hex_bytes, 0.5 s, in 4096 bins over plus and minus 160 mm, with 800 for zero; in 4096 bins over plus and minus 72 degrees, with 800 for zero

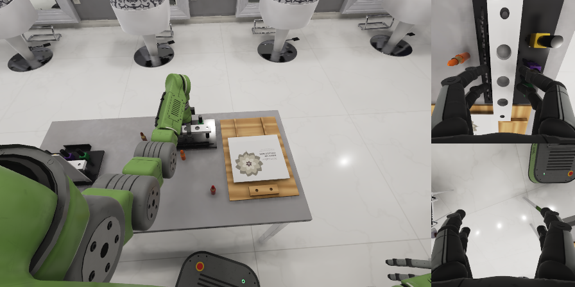R 571 686 7, 0 100 0, -96 0 27, 126, tips 18 -74 147, 18 74 147, -18 74 147, -18 -74 147. L -134 747 575, 0 100 0, -7 0 100, 52, tips 18 35 146, 18 -34 146, -18 -34 146, -18 34 146. Base. Head 16 56. Camera 836, 0 83 55, 100 0 0

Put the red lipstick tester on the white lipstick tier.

8008008008008008000008008008008008008008008008008008008007C479A6CF8008008008F98007FC80D8007FF80D800800800800800800800800800800800
